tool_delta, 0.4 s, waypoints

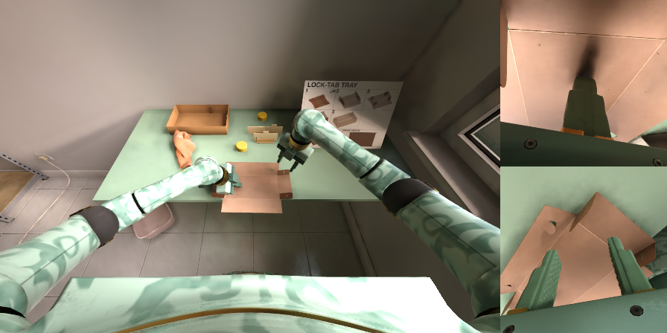R 140 524 387, -14 99 3, 76 12 -64, 49. L -49 616 347, 44 87 24, 2 -27 96, 0. Base. Head 0 54. Camera 1393, 0 81 58, 100 0 0

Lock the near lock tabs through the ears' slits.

R499483502504496534506 L501499502501501499500 B500500499
